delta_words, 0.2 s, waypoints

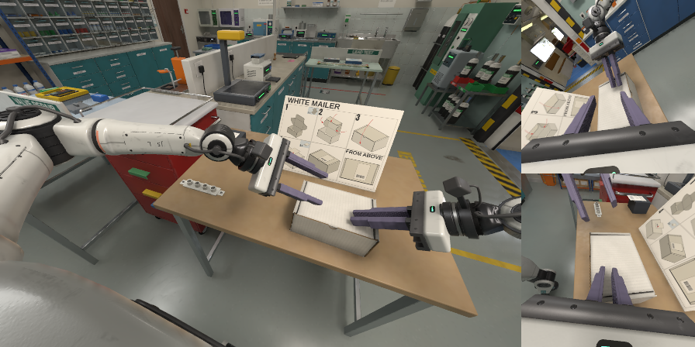R 258 404 273, -62 64 44, 58 0 82, 16. L 142 319 301, 87 49 -1, -30 50 -81, 58. Base. Head 22 42. Camera 514, 0 67 74, 100 0 0

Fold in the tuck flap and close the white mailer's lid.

R right 1 up 10 close 6 L left 14 down 2 away 20 tipnear 6 ccw 5 tipright 2 close 6 B500500500 E499500
